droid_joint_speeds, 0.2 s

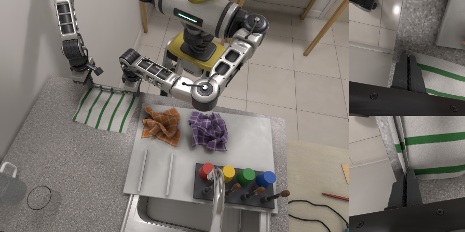R joints 108 59 -124 108 -87 69 -64, 414 -290 191, 0 0 -100, 94 34 0, 3. L joints 82 -1 -93 93 82 -87 24, 345 -92 192, 1 0 -100, 94 34 0, 2. Torso joints 445. Base. Camera 730 299 1011, -41 -22 -89, -52 85 3

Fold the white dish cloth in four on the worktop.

[0.04, -0.02, 0.04, -0.02, 0.05, 0.07, -0.01, 1.00, 0.05, 0.02, 0.05, 0.02, 0.05, -0.05, -0.02, 0.99, 0.000, 0.000, 0.000, 0.00]
